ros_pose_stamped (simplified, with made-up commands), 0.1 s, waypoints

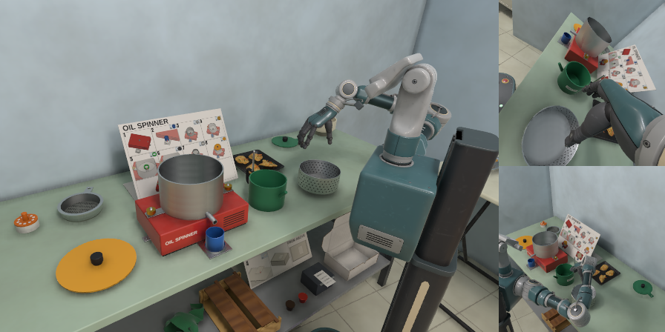R 351 -318 988, 0 0 -100, 58 82 0, 96, tips 15 -12 123, 21 105 124, 4 106 125, -13 106 122, -28 105 102. Base. Camera 2 833 1488, 43 -78 -46, -86 -51 6
pose: {position: {x: 0.3505, y: -0.3176, z: 0.9881}, orientation: {x: -0.303, y: -0.953, z: 0.001, w: 0.001}}
gripper: {position: 0.0960}
thumb: {thumb_x: 0.0151, thumb_y: -0.0121, thumb_z: 0.1231}
index: {index_x: 0.0212, index_y: 0.1054, index_z: 0.1244}
middle: {middle_x: 0.0039, middle_y: 0.1062, middle_z: 0.1253}
ring: {ring_x: -0.0127, ring_y: 0.1063, ring_z: 0.1218}
little: {little_x: -0.0279, little_y: 0.1046, little_z: 0.1021}
base: {forward: 0.0000, left: 0.0000, turn_left: 0.000}

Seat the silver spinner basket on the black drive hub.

pose: {position: {x: 0.3512, y: -0.3177, z: 0.9874}, orientation: {x: -0.303, y: -0.953, z: 0.001, w: 0.001}}
thumb: {thumb_x: 0.0156, thumb_y: -0.0124, thumb_z: 0.1228}
index: {index_x: 0.0212, index_y: 0.1056, index_z: 0.1243}
middle: {middle_x: 0.0039, middle_y: 0.1064, middle_z: 0.1253}
ring: {ring_x: -0.0126, ring_y: 0.1065, ring_z: 0.1218}
little: {little_x: -0.0282, little_y: 0.1049, little_z: 0.1017}
base: {forward: 0.0029, left: 0.0052, turn_left: -0.067}
